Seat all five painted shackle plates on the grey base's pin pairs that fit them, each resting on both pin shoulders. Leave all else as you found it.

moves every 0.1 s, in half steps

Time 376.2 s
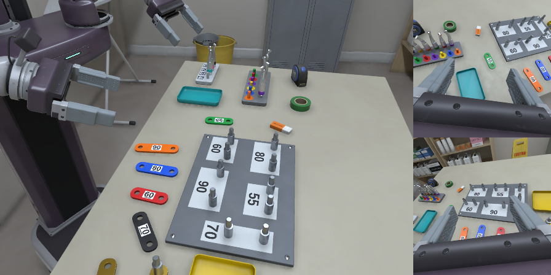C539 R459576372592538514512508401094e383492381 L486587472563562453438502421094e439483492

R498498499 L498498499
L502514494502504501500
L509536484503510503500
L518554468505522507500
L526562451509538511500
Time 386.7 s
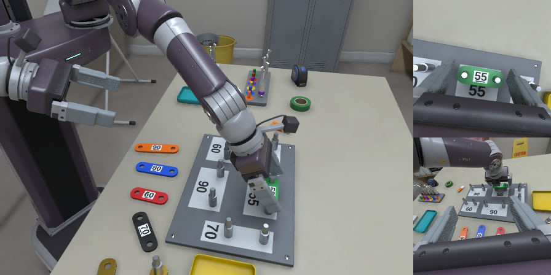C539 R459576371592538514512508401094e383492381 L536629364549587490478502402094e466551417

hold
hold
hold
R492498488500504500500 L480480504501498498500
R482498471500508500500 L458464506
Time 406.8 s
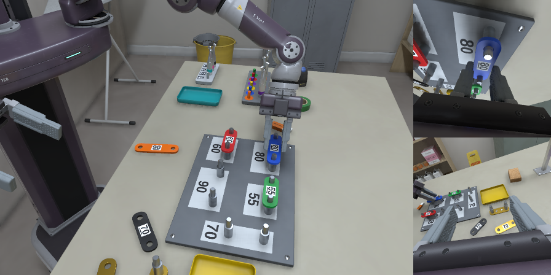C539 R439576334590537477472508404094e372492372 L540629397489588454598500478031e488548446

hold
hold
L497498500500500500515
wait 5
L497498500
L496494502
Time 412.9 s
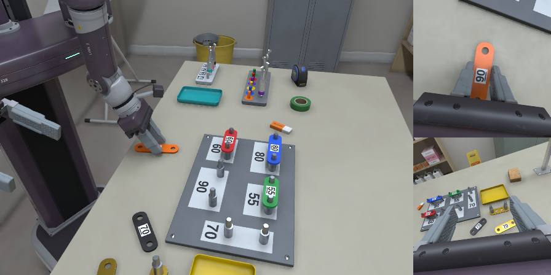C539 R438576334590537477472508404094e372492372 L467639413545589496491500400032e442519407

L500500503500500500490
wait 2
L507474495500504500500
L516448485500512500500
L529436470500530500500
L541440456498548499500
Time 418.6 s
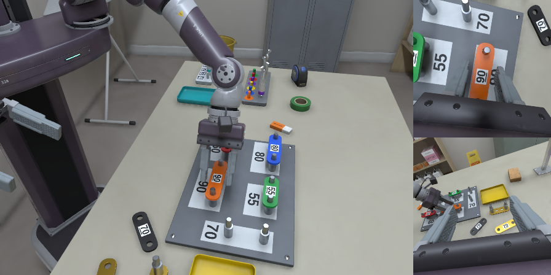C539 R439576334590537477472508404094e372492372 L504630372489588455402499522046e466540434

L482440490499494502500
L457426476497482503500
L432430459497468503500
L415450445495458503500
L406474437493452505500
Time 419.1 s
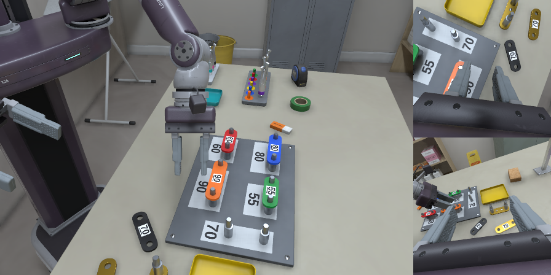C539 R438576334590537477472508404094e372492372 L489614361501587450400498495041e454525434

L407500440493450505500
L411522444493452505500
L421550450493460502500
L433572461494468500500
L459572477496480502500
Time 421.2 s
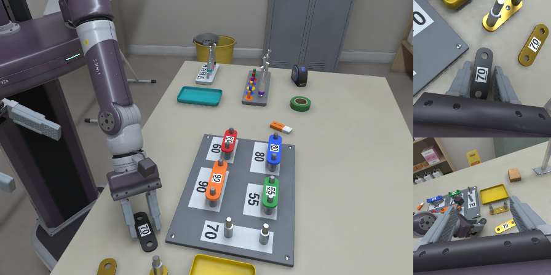C539 R438576334590537477472508404094e372492372 L468639346518584449410494458032e439539419

hold
hold
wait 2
L508472499498498499500
L523446498494492498500
L551430494487478494500
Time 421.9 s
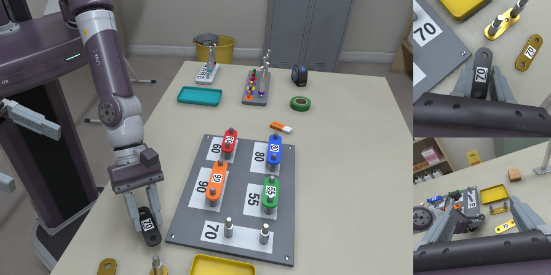C539 R438576334590537477472508404094e372492372 L471632346522582447412494454031e440534419

L574428491479464490500
Re499500502 L591436489478454489500e517466483
Re497502503 L594450492482448490500e523472464
L589464492488448492500
L579476497495452496500
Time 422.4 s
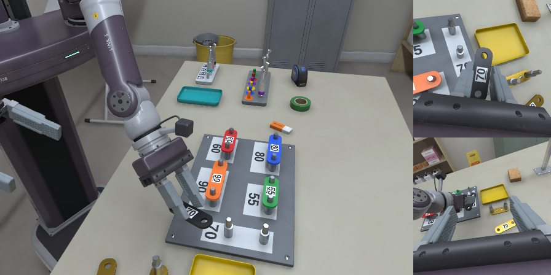C539 R438576334590537477472508404094e372492372 L495619343550572451438491422031e444526414

L569482499499458502500
L558486500500464506500
L551490499502470507500
L545494500501476508500
L540496500501480511500
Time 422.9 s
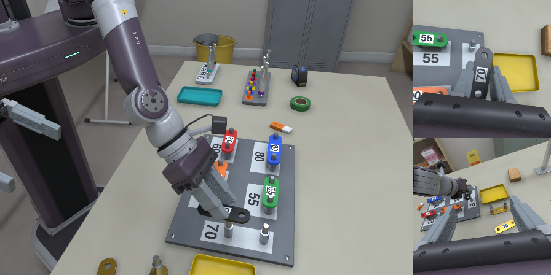C539 R438576334590537477472508404094e372492372 L509617342557576469464489408031e451527407

L538498499501482511500
L538502499502484513500
L535506499502486513500
L530514499501490511500
L524518500499494507500
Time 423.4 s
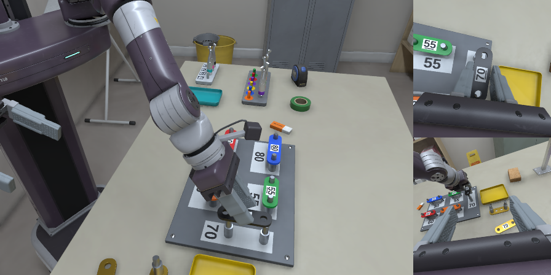C539 R438576334590537477472508404094e372492372 L519620342551583478477488403031e457536406

L513512501499498504500
hold
hold
hold
hold
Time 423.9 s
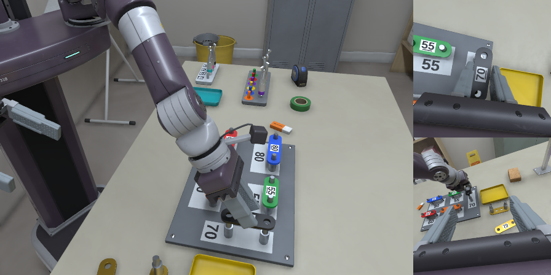C539 R438576334590537477472508404094e372492372 L520621341551583477478487403031e458539406

L500506506500498497500
L500516506
L499516504
L499512504498500499500
L499512504
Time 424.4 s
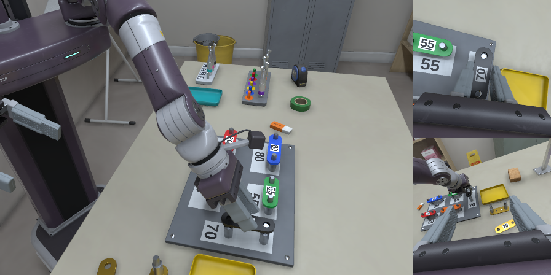C539 R438576334590537477472508404094e372492372 L520625342552582478478488403031e458541405

L499516502
L499516502
L499512502
L499508502
L500504503
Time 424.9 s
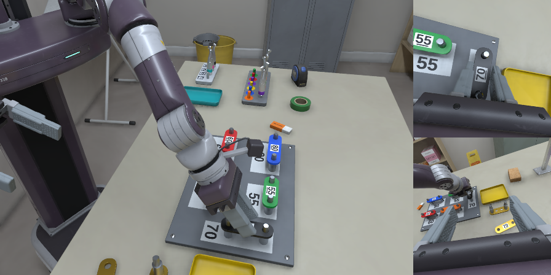C539 R438576334590537477472508404094e372492372 L520629342552582478479488403031e458545405

hold
hold
hold
L499500502500500500515
hold
hold
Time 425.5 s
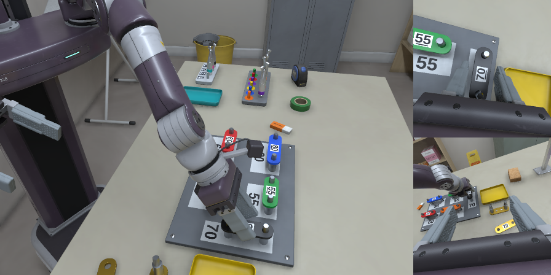C539 R438576334590537477472508404094e372492372 L520629342552582478479488403046e458546405

hold
hold
L500498503
hold
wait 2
L495470509500500500540
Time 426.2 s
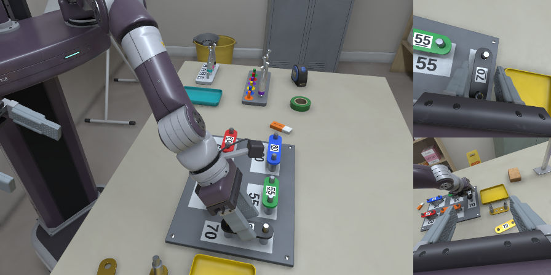C539 R438576334590537477472508404094e372492372 L520629342552582478479488403047e458546405

L487442518500500500540
L470428540500500500534
L452434564
L443448578
L443466580
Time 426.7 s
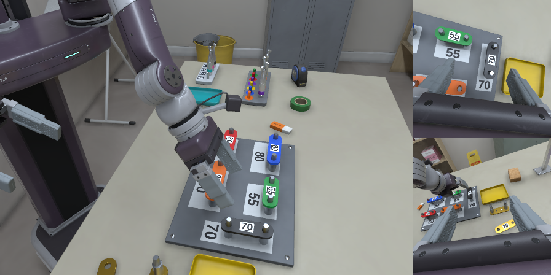C539 R438576334590537477472508404094e372492372 L510613356553582477478487403094e454519410

L451478569
L464484551
L479490530
hold
hold
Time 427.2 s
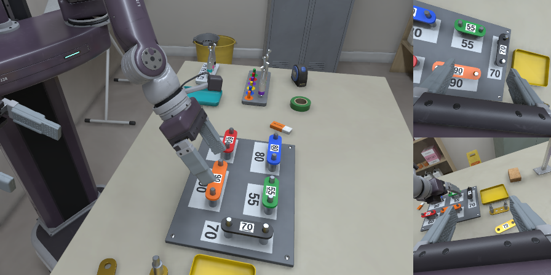C539 R438576334590537477472508404094e372492372 L504610364552582477478487403094e450509416

hold
hold
hold
hold
hold
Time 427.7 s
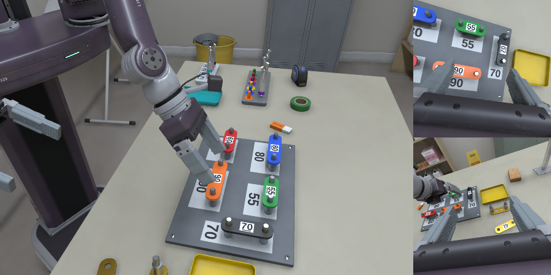C539 R438576334590537477472508404094e372492372 L504610364552582478478487403094e450509416

hold
hold
hold
hold
hold
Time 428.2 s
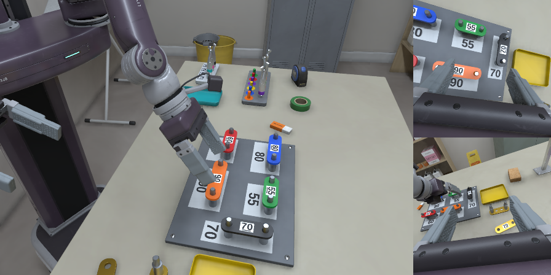C539 R438576334590537477472508404094e372492372 L504610364552582478478487403094e450509416

done
